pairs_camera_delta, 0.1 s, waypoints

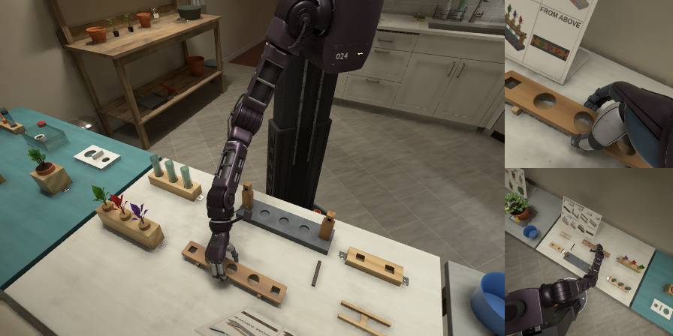R -62 284 734, 33 81 48, -45 59 -67, 45, tips 13 10 105, 20 68 105, 6 68 105, -9 34 55, -18 33 49. Base. Camera 724, 0 -75 -66

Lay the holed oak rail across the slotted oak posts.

position x=+0 y=-6 z=-5 grip=-16 thumb thumb_x=+1 thumb_y=+13 thumb_z=-2 index index_x=+0 index_y=-7 index_z=-1 middle middle_x=-1 middle_y=-7 middle_z=-2 ring ring_x=+0 ring_y=+0 ring_z=-2 little little_x=+1 little_y=+0 little_z=-2 | base forward=+0 left=+0 turn_left=+0.1
